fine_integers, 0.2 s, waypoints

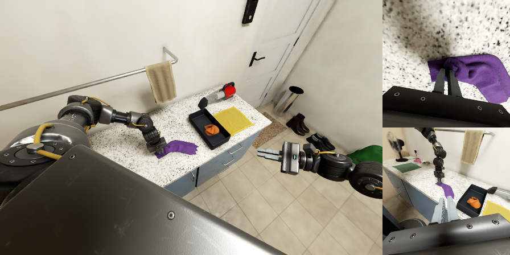R 458 -125 564, 0 94 -34, 95 11 29, 7. L 390 380 279, 6 -4 -100, 75 -65 7, 9. Base. Head 25 52. Camera 118 32 1043, 56 26 -79, 42 -91 0
45773,-12532,56419,-12545,-17306,-12099,725,39001,38003,27942,28017,12812,528,871,0,0,0,4371,9078

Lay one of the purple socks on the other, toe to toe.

45791,-12551,56406,-12545,-17303,-12099,863,38809,37998,28329,28177,12885,391,4871,-1,0,-5,4350,9079
